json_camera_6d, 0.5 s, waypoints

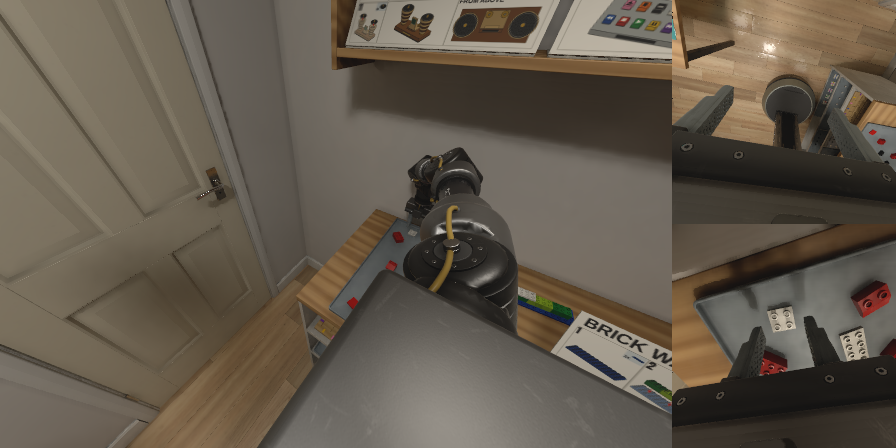R 340 11 961, 0 75 66, 79 40 -46, 46. L -543 106 195, 0 75 66, 58 -54 61, 110. Base. Head -54 41. Camera 692, 0 -75 -66
{"right": {"position": [0.340, 0.011, 0.961], "rotation": [0.609, -0.525, 0.595, 0.793, 0.402, -0.458], "gripper": 0.046}, "left": {"position": [-0.543, 0.106, 0.195], "rotation": [-0.813, -0.383, 0.438, 0.582, -0.537, 0.611], "gripper": 0.110}, "base": [0.000, 0.000, 0.000], "head": [-0.950, 0.721]}

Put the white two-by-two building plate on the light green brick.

{"right": {"position": [0.337, 0.032, 0.980], "rotation": [0.616, -0.521, 0.591, 0.788, 0.407, -0.463], "gripper": 0.046}, "left": {"position": [-0.543, 0.106, 0.195], "rotation": [-0.813, -0.384, 0.437, 0.582, -0.538, 0.610], "gripper": 0.110}, "base": [0.000, 0.000, 0.000], "head": [-0.948, 0.721]}
